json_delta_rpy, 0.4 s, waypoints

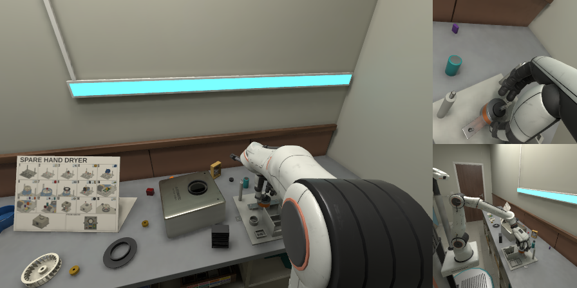R 561 -218 79, -1 0 -100, 47 -88 -1, 56, tips 22 28 177, 34 105 178, 9 105 177, -14 58 92, -30 55 84. Base. Camera 30 134 649, 86 -21 -47, -24 -97 0

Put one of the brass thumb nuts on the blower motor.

{"arm": {"position": {"x": 0.3, "y": 0.3, "z": 36.6}, "rotation": {"roll": 0.1, "pitch": 0.2, "yaw": 0.0}, "thumb": {"thumb_x": -0.1, "thumb_y": 0.2, "thumb_z": 0.0}, "index": {"index_x": 0.0, "index_y": 0.1, "index_z": 0.0}, "middle": {"middle_x": 0.0, "middle_y": -0.1, "middle_z": 0.0}, "ring": {"ring_x": 0.0, "ring_y": -0.5, "ring_z": 2.0}, "little": {"little_x": 0.2, "little_y": 0.5, "little_z": 0.4}}, "base": {"forward": 0.1, "left": 0.1, "turn_left": 0.0}}
